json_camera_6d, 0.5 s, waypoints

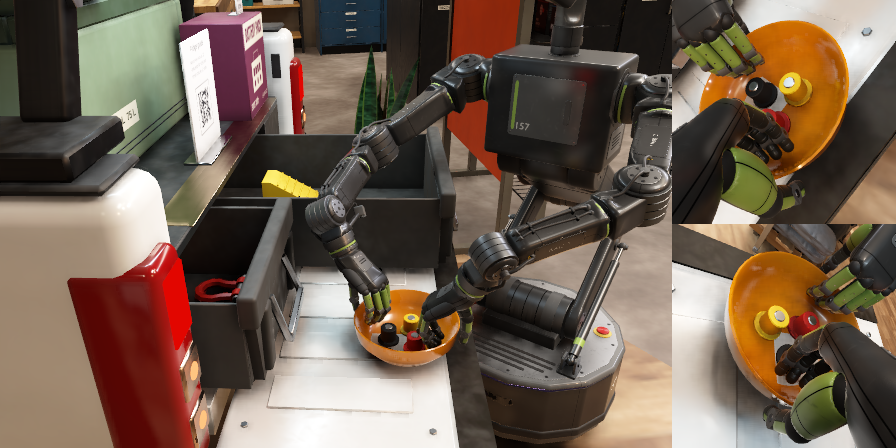R 64 179 1197, -5 88 47, 82 30 -48, 31, tips 15 24 124, 21 70 125, 4 70 125, -12 70 122, -27 72 109. L 220 216 1103, 22 88 43, 87 2 -49, 31, tips 15 -24 125, 21 -70 126, 4 -70 126, -12 -71 122, -28 -72 109. Camera 721, -3 -89 -45
{"right": {"position": [0.064, 0.179, 1.197], "rotation": [0.565, -0.363, 0.741, 0.824, 0.302, -0.480], "gripper": 0.031, "thumb": [0.015, 0.024, 0.124], "index": [0.021, 0.070, 0.125], "middle": [0.004, 0.070, 0.125], "ring": [-0.012, 0.070, 0.122], "little": [-0.027, 0.072, 0.109]}, "left": {"position": [0.220, 0.216, 1.103], "rotation": [0.438, -0.479, 0.761, 0.871, 0.018, -0.490], "gripper": 0.031, "thumb": [0.015, -0.024, 0.125], "index": [0.021, -0.070, 0.126], "middle": [0.004, -0.070, 0.126], "ring": [-0.012, -0.071, 0.122], "little": [-0.028, -0.072, 0.109]}}

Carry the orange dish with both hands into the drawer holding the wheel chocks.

{"right": {"position": [0.062, 0.180, 1.194], "rotation": [0.536, -0.366, 0.761, 0.843, 0.285, -0.457], "gripper": 0.032, "thumb": [0.015, 0.023, 0.124], "index": [0.021, 0.070, 0.125], "middle": [0.004, 0.070, 0.125], "ring": [-0.012, 0.071, 0.122], "little": [-0.027, 0.072, 0.110]}, "left": {"position": [0.220, 0.218, 1.102], "rotation": [0.456, -0.477, 0.752, 0.858, 0.012, -0.513], "gripper": 0.031, "thumb": [0.015, -0.024, 0.125], "index": [0.021, -0.070, 0.126], "middle": [0.004, -0.070, 0.126], "ring": [-0.012, -0.071, 0.122], "little": [-0.028, -0.072, 0.109]}}
